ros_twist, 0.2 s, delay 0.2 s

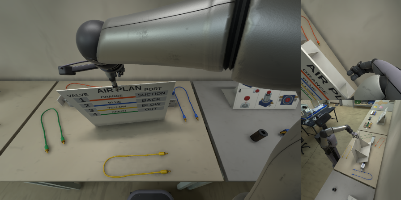R 445 115 1233, 7 1 -100, 99 12 7, 51, tips 13 8 105, 20 72 106, 5 71 105, -8 34 55. Base. Head 0 49. Camera 129 -1 1493, 66 0 -75, 0 -100 0

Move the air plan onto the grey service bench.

twist: {linear: {x: 0.015, y: 0.001, z: -0.062}, angular: {x: 0.00, y: 0.00, z: 0.00}}
gripper: {position: 0.040}
thumb: {thumb_x: 0.000, thumb_y: 0.013, thumb_z: 0.000}
index: {index_x: 0.000, index_y: -0.013, index_z: 0.000}
middle: {middle_x: 0.000, middle_y: -0.005, middle_z: 0.000}
ring: {ring_x: 0.000, ring_y: 0.000, ring_z: 0.000}
cmd_vel: {linear: {x: 0.000, y: 0.000}, angular: {z: 0.00}}
head: {pan: 0.00, tilt: 0.00}
